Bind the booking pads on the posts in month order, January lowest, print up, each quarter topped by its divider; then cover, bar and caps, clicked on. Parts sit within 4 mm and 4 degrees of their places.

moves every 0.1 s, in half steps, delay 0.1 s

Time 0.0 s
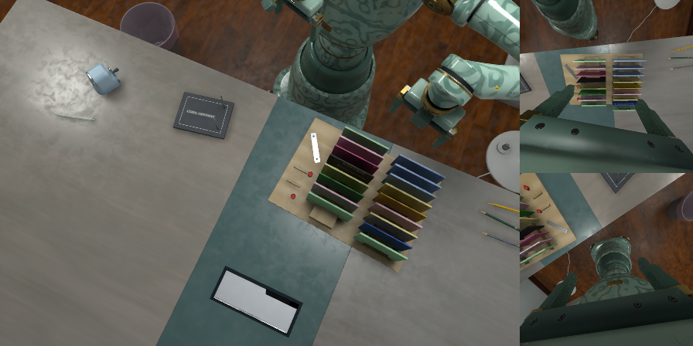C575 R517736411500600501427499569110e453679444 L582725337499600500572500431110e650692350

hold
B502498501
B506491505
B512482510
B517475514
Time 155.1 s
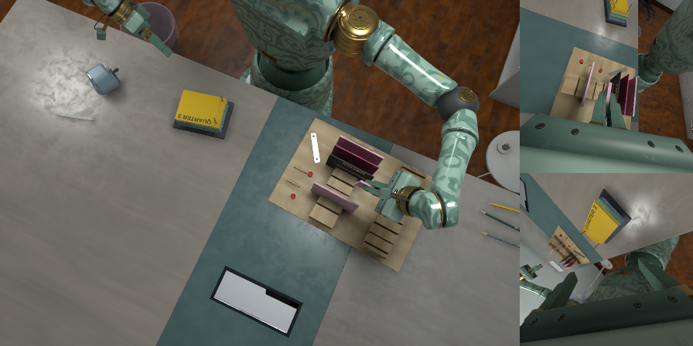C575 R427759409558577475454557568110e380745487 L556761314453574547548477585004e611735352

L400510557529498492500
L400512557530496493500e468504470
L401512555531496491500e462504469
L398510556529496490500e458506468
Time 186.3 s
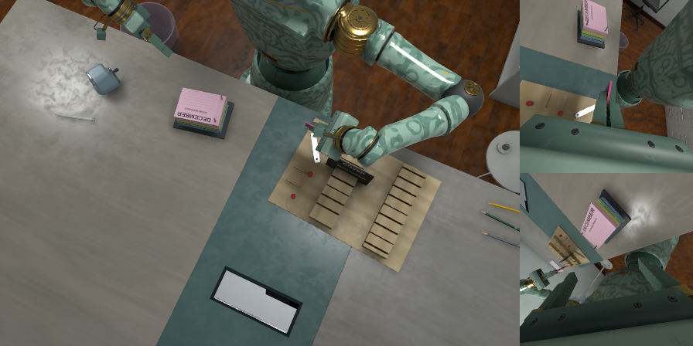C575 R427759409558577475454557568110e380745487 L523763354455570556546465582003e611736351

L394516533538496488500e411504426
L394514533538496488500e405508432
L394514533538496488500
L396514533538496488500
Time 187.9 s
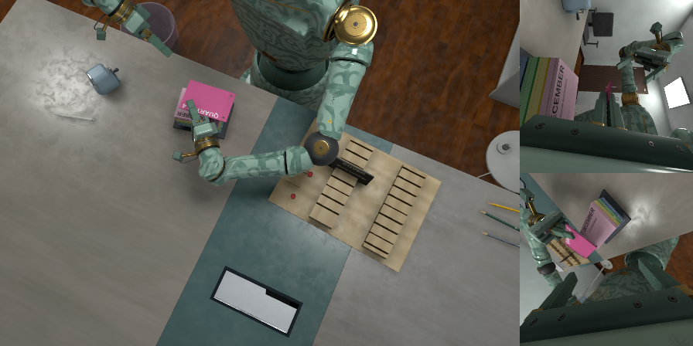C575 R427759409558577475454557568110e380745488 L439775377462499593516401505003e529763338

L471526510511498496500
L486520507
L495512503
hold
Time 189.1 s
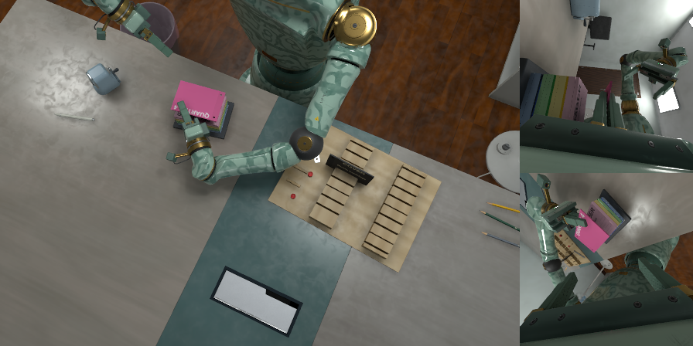C575 R427759409558577475454557568110e380745488 L434784380461496592513401501003e524768342

L502514500
L500512502
hold
L500502500
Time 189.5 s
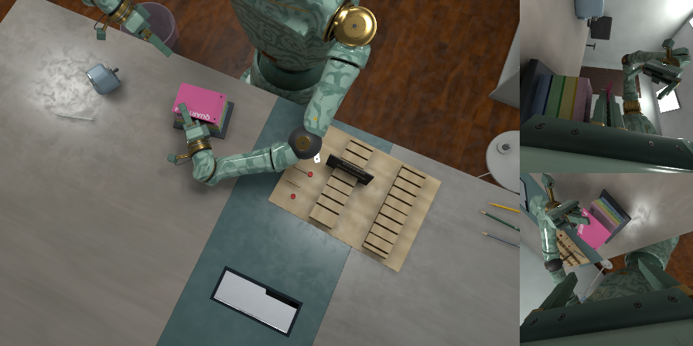C575 R427759409558577475454557568110e380745488 L434786380461496592513401501003e524769343

L502500500
hold
hold
hold
L502506500
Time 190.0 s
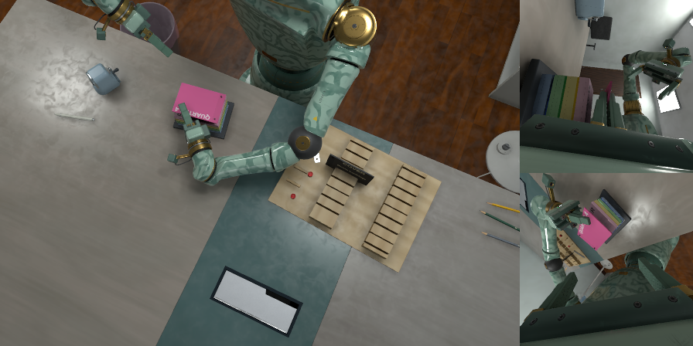C575 R427759409558577475454557568110e380745488 L434786380461496592513401501003e524769343

L502512500500500500510
L500510500500500500508
hold
hold
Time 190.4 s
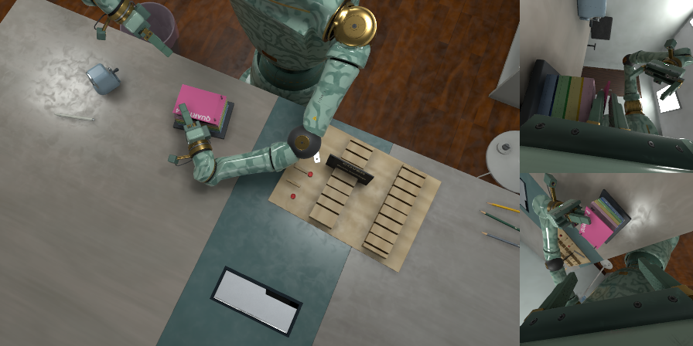C575 R427759409558577475454557568110e380745488 L434788380461496592513401501010e523770343

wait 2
L499504471496490499500
L500506440495482497500
L512504423494476488500e544482471
L528492426496474481500e567472460
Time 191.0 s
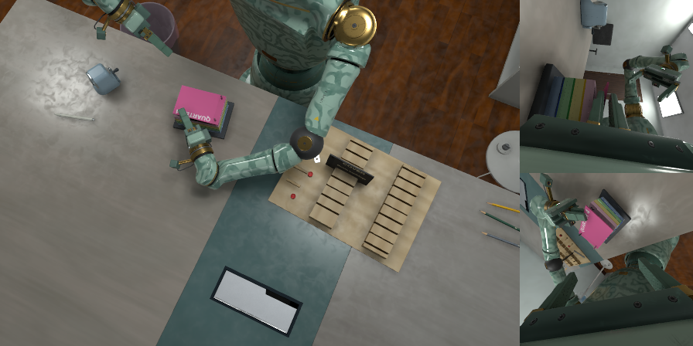C575 R427759409558577475454557568110e380745488 L434789372453499588511401505011e529768340

L547480449500478475500
L562474473501482469500
L569470487503486468500
L574468491503486468508
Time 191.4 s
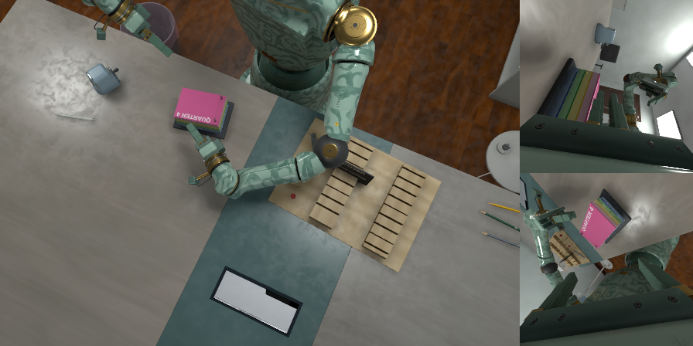C575 R427759409558577475454557568110e380745488 L444785362440511580489401505011e548759332

L576470493505488468500
L578470492506488466500
L578472490504486466500
L576472489503486468500
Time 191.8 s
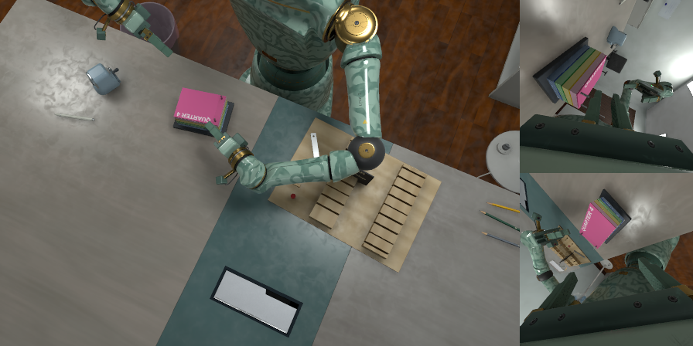C575 R427759409558577475454557568110e380745488 L461779360436523574465406499019e568748330

L576476489503486468500
L575480487501486467500e572444517
L575482485500484467500
L571484486501484469500
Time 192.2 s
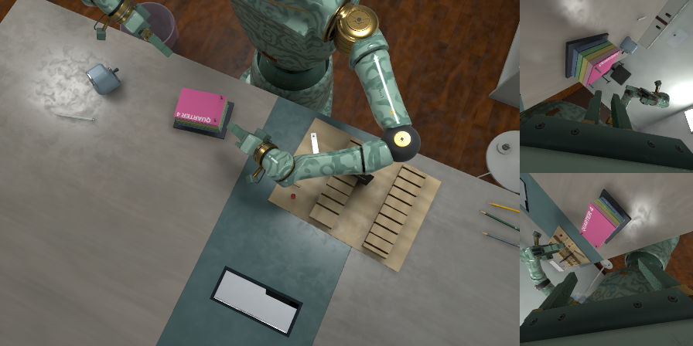C575 R427759409558577475454557568110e380745488 L477774357435537566444417492019e584737334

L560488487500486473500
L545492490498490481500
L526496494498496489500
hold
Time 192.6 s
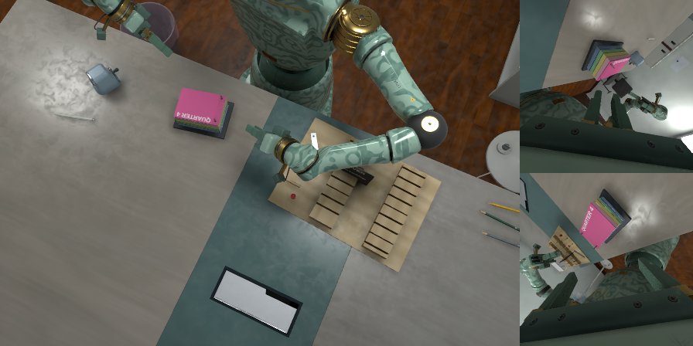C575 R427759409558577475454557568110e380745488 L489772355436548559433427486019e594733339

L500500500500500498500
hold
hold
B500499500
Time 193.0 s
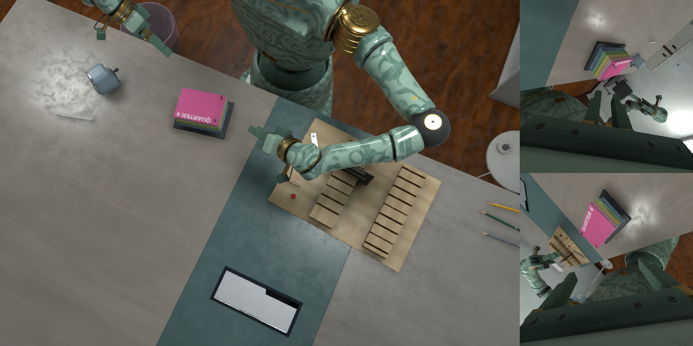C575 R427759409558577475454557568110e380745488 L489772355436549559432428486019e594733339

B503491500
B507477500
B509467500
B509468500
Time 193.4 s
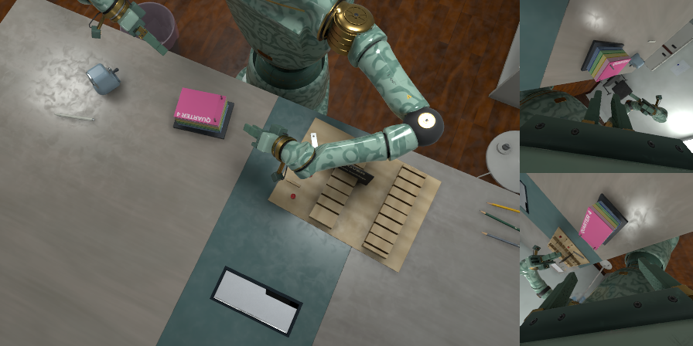C575 R418759412558577475454557568110e372745490 L481772358436549559432428486019e585733342

B506480500
hold
hold
hold
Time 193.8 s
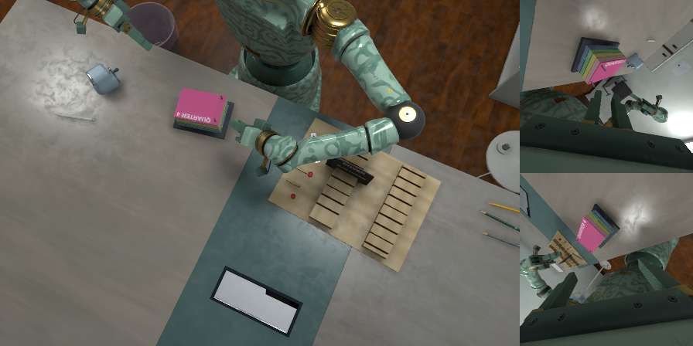C575 R414759413558577475454557568110e367745492 L476772359436549559432428486019e580733343

hold
hold
hold
hold
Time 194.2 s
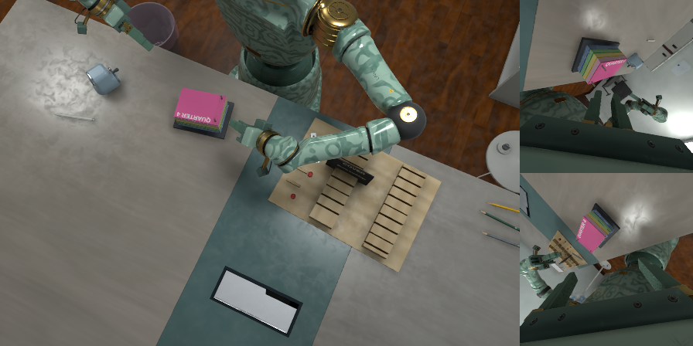C575 R414759414558577475454557568110e367745492 L476772359436549559432428486019e580733343

hold
R522500493 L522498495498494491500
R545500484 L544496488498486483500
R554500482 L559494483497482477500
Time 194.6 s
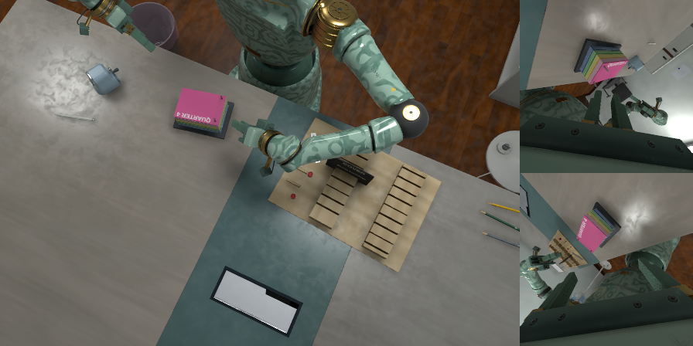C575 R418759412558577475454557568110e366746489 L480772358436554556428433483019e585733346

R547500484 L568496481496480472500
R533500489500500498500 L571500478493476470500
R520498494 L570502475492476471500
R509498498 L570504475492476471500
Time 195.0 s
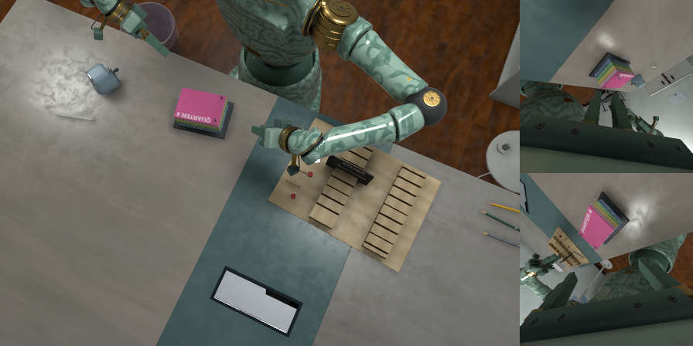C575 R426759409558577475454557569110e366748482 L497772352441570541419449471019e596734355

L568506475492476471500
L568506475490476471500
R502500500 L570506473490476471500
L570506473490476471500
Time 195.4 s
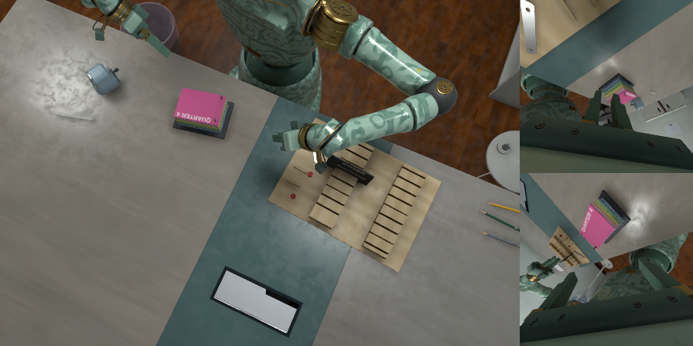C575 R426759409559577475455557568110e366748482 L510773347449582527417462460019e603737362

L570506475490476471500
L570506475490476471500
L571506476490476471500
L572504474490476471500e511512521
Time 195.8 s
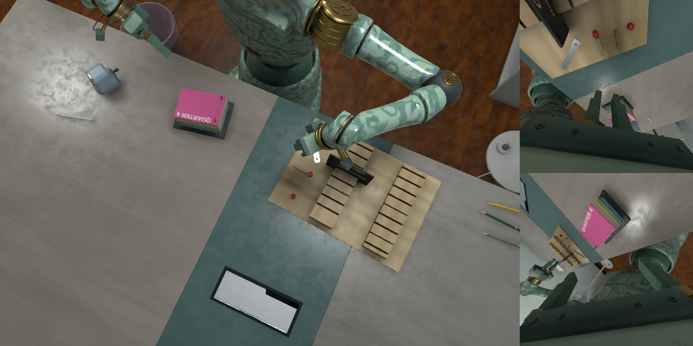C575 R426759409559577475454557568110e366748482 L525774342464592513419475447019e607739368

L572504474490476471500e508512516
L572504474490476471500e509510514
L571504476490476471500
L571504476490476471500
